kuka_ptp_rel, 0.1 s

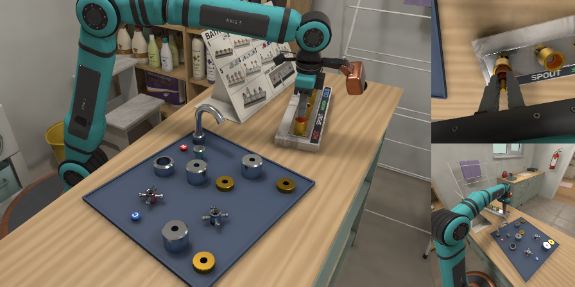R joints 11 14 84 0 83 8, 786 -137 103, 0 0 -100, 32 95 0, 13. Base. Camera 567 -1078 652, -2 82 -58, 100 2 -1

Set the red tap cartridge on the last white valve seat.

PTP_REL {A1 -0.02, A2 0.03, A3 0.29, A4 0.00, A5 -0.31, A6 0.02}
GRIP(0.0)
